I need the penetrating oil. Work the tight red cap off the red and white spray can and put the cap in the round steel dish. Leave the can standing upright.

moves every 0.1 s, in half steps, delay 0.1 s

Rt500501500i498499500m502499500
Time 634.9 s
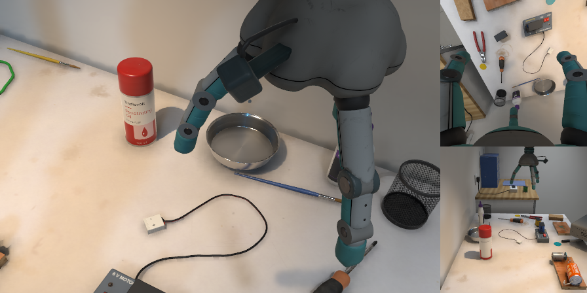C543 R521569322500600500466500594184t500395679i591552679m409552679e445481248

Rt500496497i496498501m504498501
Ri485491505m515491505
Rt500498498i485491505m515491505
Rt500502500i485491504m515491504
Rt500504501i485491503m515491503
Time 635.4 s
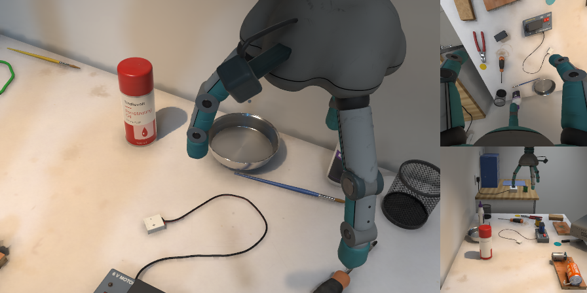C543 R521569322500600500467500594168t500392676i575543684m425543684e445481248

Rt500505501i485491502m513493502
Rt500505501i485491501m511494501
Rt500506501i485491501m507496500
Rt500508501i485491500m506497499
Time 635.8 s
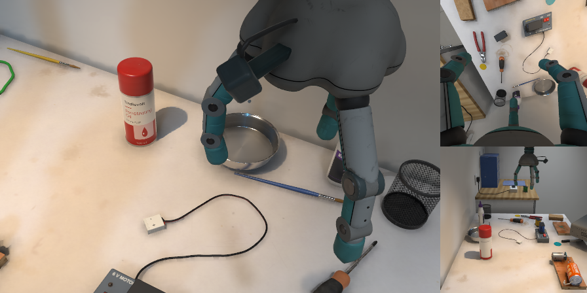C543 R521569322500600500467500594142t500398678i559534686m438536686e445481248

Rt500510501i486492499m505497499
Rt500511501m505497499
Rt500508500i493496498m505497499
Ri495497498m505497499
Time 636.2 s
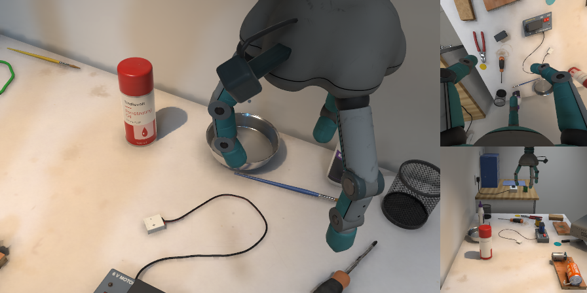C543 R521569322500600500467500594115t500412679i544525685m445532684e445481248

R497500507501502504500t500501500i495498498m504498498
R493502517504506510500t500499500i495498497m504498498
R487508531505512517500i496498497m504498498
R481512544506518523500t500499500i496497497m504497498
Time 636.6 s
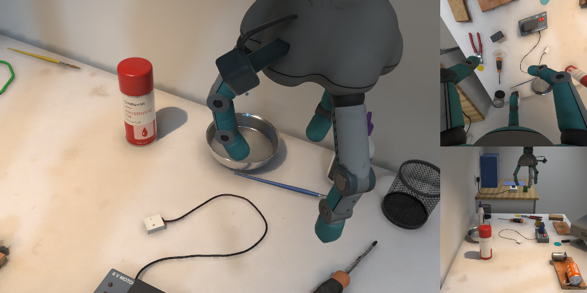C543 R519570326493600502471496596106t500412679i537522681m450529682e447482251

R478516550509520527500i496498498m504497498
R479518554509520529500m504497497
R477522555509520531500i498499499m503498498
R477526555511520530500m502499499
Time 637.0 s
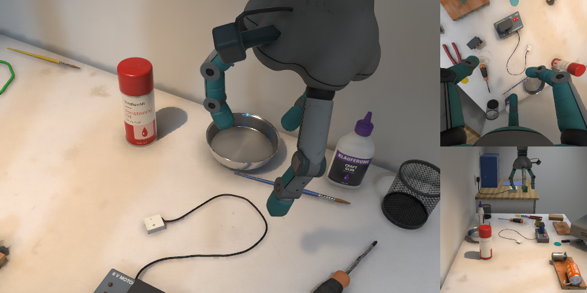C543 R514573337476597509486487598100t500412679i534520679m455526679e453485258

R477528555511522529500
R477530553509522529500
R477532553509520531500
R479534552511520530500
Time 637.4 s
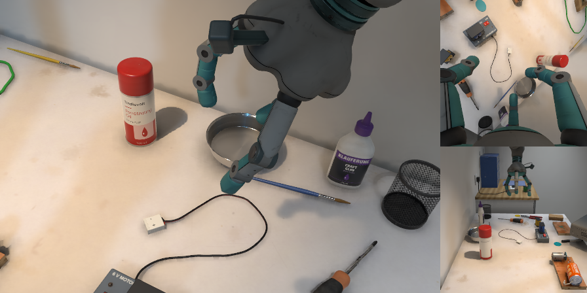C543 R507580351455587522509479597098t500412679i533519679m456525679e462491267

R478534550511522529500
R476536551511522529500
R478538550511522529500
R478540549509522531500
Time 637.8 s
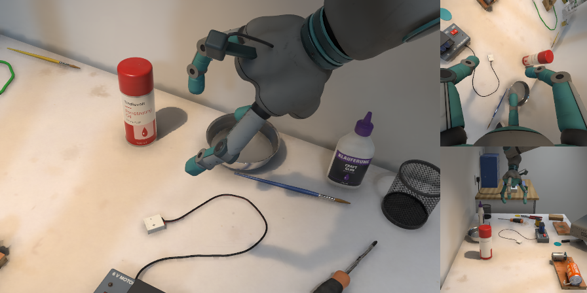C543 R502588363443573536529477593098t500412679i533519679m456525679e468497272

R478538547509520531500
R480540546511522529500
R479538544511522529500
R479540542511522529500
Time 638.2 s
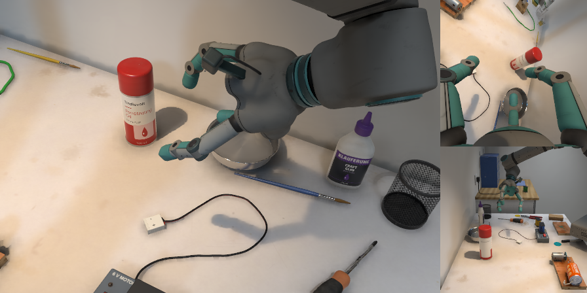C543 R497595372435559549546479586098t500412679i533519679m456525679e472502276

R481538540511522529500
R480538538509522529500
R482538536509522529500
R482536534511522529500
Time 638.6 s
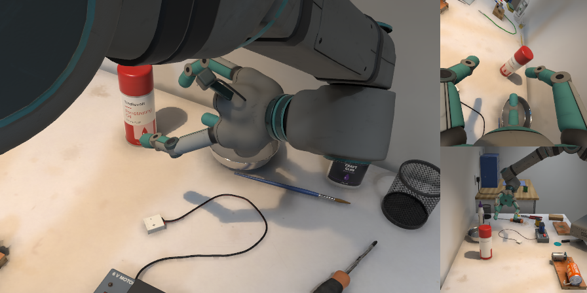C543 R492604383433538564565487575098t500412679i533519679m456525679e478511281

R483534531511522529500
R483532529509522531500
R484532527509522529500
R486526523509520527500
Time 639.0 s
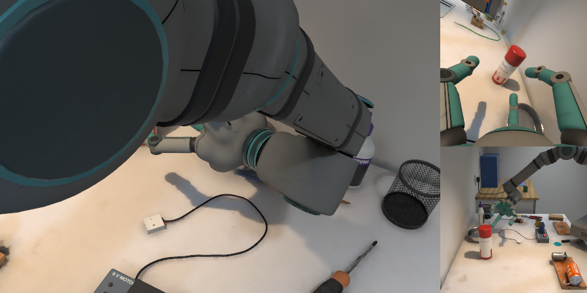C543 R489609389437521575576496565098t500412679i533519679m456525679e481517284

R487522517508518523500
R490516512507516519500
R492512510504510513500
R494512509503506508500
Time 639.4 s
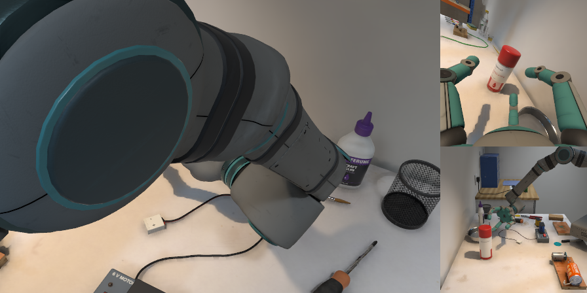C543 R486613393445508583583506555098t500412679i533519679m456525679e483523286

R495508507
R498504502500502502500
hold
hold
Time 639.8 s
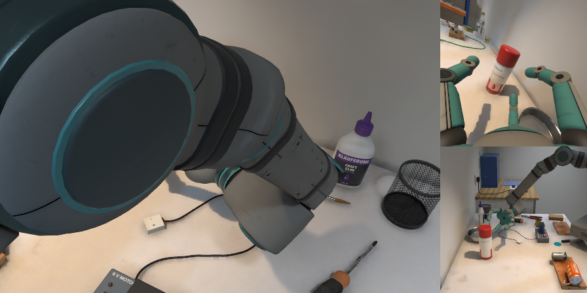C543 R486614395447505584585508553098t500412679i533519679m456525679e484525288

R498500500
R494500511
R486500525
R477500543
R469500556
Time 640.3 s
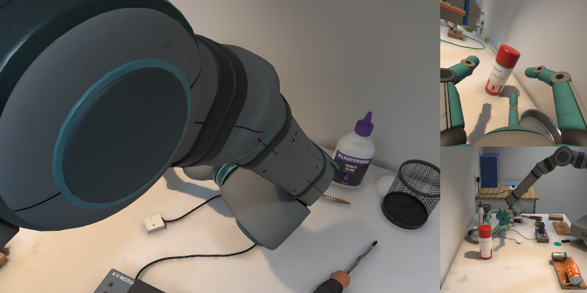C543 R484615397447505584584508553098t500412679i533519679m456525679e483526289

R465500557
R467502553500500500500
R471502542
R472502527
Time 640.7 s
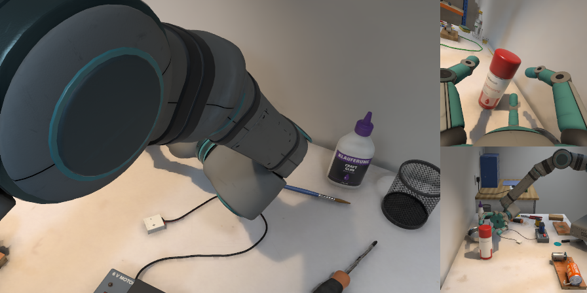C543 R476615411446505584584508553098t500412679i533519679m456525679e478530296

R478498514
R484498503
hold
hold
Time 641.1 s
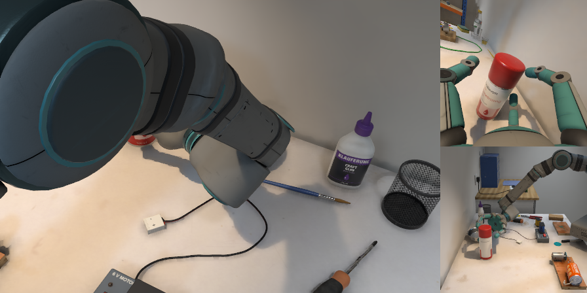C543 R472615414446505584584508553098t500412679i533519679m456525679e476529296

hold
Rt500525502
Rt500522502
Rt500508504
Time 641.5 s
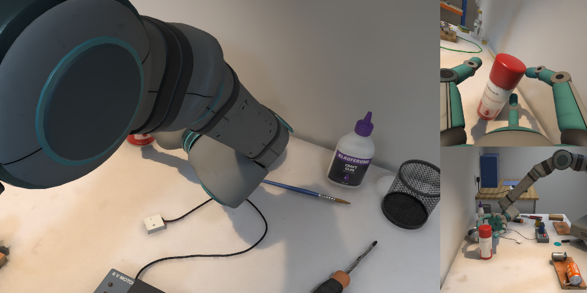C543 R472615414446505584584508553086t500430681i533519679m456525679e476529296

Rt500507504
Rt500507504
Rt500512503
Rt500514502
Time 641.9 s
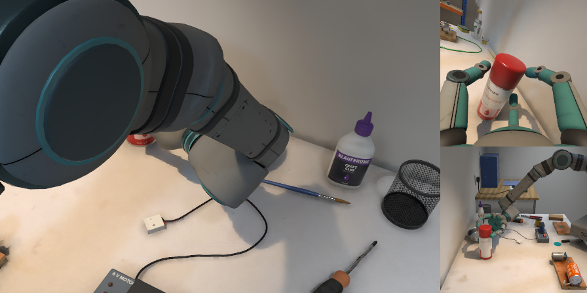C543 R472615414446505584584508553081t500438686i533519679m456525679e476530296

Rt500516501
Rt500518499
Rt500516499i501497500
Ri501493499m500496499
